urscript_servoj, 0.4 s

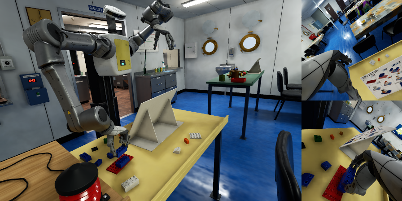R joints 33 93 -104 92 -2 38 29, 323 -527 82, 1 2 -100, 21 98 2, 57, tips 13 15 134, 26 88 135, 7 88 135, -11 47 60. L joints 121 44 -81 114 -87 78 -95, 432 -42 542, -9 5 -99, -97 21 10, 104, tips 9 10 133, 25 -112 135, 6 -113 135, -11 -113 131. Torso joints 821. Base. Camera 683 -1054 477, -32 91 -27, 95 31 -8
servoj([0.5846, 1.6264, -1.8165, 1.6143, -0.0300, 0.6611, 0.5011]) # right
rq_move(115) # right
set_thumb([0.013, 0.015, 0.134]) # right
set_index([0.026, 0.088, 0.135]) # right
set_middle([0.007, 0.088, 0.135]) # right
set_ring([-0.011, 0.047, 0.060]) # right
servoj([2.1198, 0.7684, -1.4126, 1.9976, -1.5184, 1.3689, -1.6494]) # left
rq_move(0) # left
set_thumb([0.009, 0.010, 0.133]) # left
set_index([0.025, -0.112, 0.135]) # left
set_middle([0.006, -0.113, 0.135]) # left
set_ring([-0.011, -0.113, 0.131]) # left
set_torso([0.821])
set_base([0.000, 0.000, 0.0000])

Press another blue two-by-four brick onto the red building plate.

servoj([0.5062, 1.6104, -1.7951, 1.6325, 0.0171, 0.6231, 0.4117]) # right
rq_move(151) # right
set_thumb([0.017, 0.058, 0.122]) # right
set_index([0.024, 0.066, 0.131]) # right
set_middle([0.006, 0.065, 0.129]) # right
set_ring([-0.011, 0.046, 0.060]) # right
servoj([2.1194, 0.7683, -1.4130, 1.9975, -1.5193, 1.3686, -1.6495]) # left
set_base([0.000, 0.000, -0.0001])
